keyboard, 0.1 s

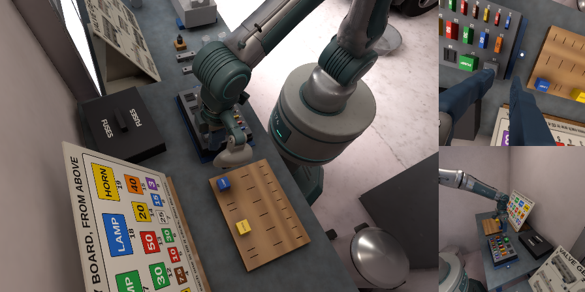R 27 565 316, 0 100 1, 39 1 -92, 34. Camera 1524, 6 88 48, 100 -7 0

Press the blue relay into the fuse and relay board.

> d7 s20
